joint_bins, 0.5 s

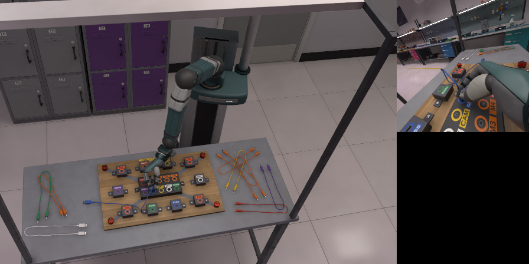R joints 26 57 111 -52 66, 638 -236 76, 78 23 -58, 30 -95 3, 0, tips 15 38 125, 16 54 126, 7 44 70. Torso joints 744. Base. Camera 1733 -135 1846, -64 4 -77, -5 99 10

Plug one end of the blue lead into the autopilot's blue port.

128 132 126 126 128 0 130 135 125 129 121 125 128 128 123 128 128 128 128
